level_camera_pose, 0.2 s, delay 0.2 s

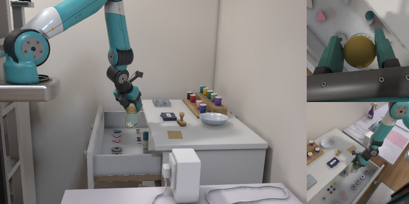R -79 331 1279, 28 79 55, 89 0 -45, 49. Camera 1229, 1 24 97, 100 -2 0
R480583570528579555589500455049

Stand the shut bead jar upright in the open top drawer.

R479606570527579555590500456040
